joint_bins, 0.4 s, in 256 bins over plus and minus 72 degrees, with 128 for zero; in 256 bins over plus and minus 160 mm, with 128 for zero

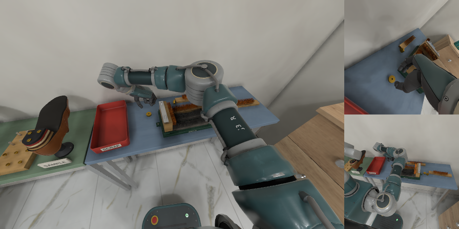R joints 97 -4 -100 68 74 -110 134, 581 78 883, 0 0 -100, 38 -92 0, 34, tips 15 21 125, 23 70 125, 6 72 125, -10 42 59, -22 41 53. Torso joints 576. Base. Camera 132 -9 1295, 66 -7 -75, -11 -99 0

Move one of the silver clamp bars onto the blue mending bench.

131 128 131 127 129 125 126 92 128 128 128 128 129 128 128 128 128 128 127 131 128 128 130 128 128 128 128
